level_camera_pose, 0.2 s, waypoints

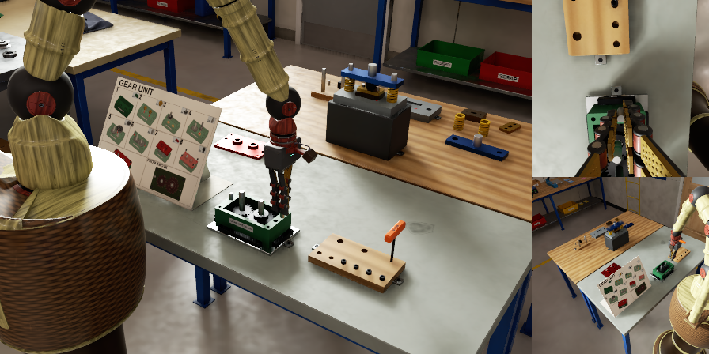R 44 857 1352, 1 100 -1, -59 0 -81, 9. Base. Camera 981, 0 50 87, 100 0 0
R511714588501600499441500419009 B500500500

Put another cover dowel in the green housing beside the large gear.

R507716591500600500441500419000
